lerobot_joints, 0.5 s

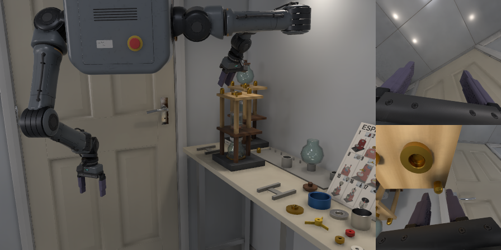R joints 14 91 -14 124 -59 3 85, 435 -366 1180, 39 32 -87, -64 77 0, 33. L joints -33 3 -8 100 5 -67 -17, 199 214 746, 0 0 -100, 34 94 0, 94. Torso joints 582. Base. Camera -1199 -258 1357, 97 4 -22, 3 -100 -2
{"right_j1.pos": 13.9, "right_j2.pos": 91.3, "right_j3.pos": -14.2, "right_j4.pos": 124.4, "right_j5.pos": -59.2, "right_j6.pos": 3.4, "right_j7.pos": 85.5, "right_grip.pos": 35, "left_j1.pos": -32.8, "left_j2.pos": 2.8, "left_j3.pos": -7.9, "left_j4.pos": 100.1, "left_j5.pos": 5.3, "left_j6.pos": -67.3, "left_j7.pos": -16.7, "left_grip.pos": 100, "t1.pos": 582.2, "forward.pos": 0.0, "left.pos": 0.0, "turn_left.pos": 0.0}

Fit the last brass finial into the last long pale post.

{"right_j1.pos": 25.9, "right_j2.pos": 114.2, "right_j3.pos": -44.3, "right_j4.pos": 120.7, "right_j5.pos": -28.6, "right_j6.pos": 18.2, "right_j7.pos": 82.8, "right_grip.pos": 39, "left_j1.pos": -32.9, "left_j2.pos": 2.8, "left_j3.pos": -8.0, "left_j4.pos": 100.2, "left_j5.pos": 5.3, "left_j6.pos": -67.3, "left_j7.pos": -16.7, "left_grip.pos": 100, "t1.pos": 582.1, "forward.pos": 0.0, "left.pos": 0.0, "turn_left.pos": 0.0}
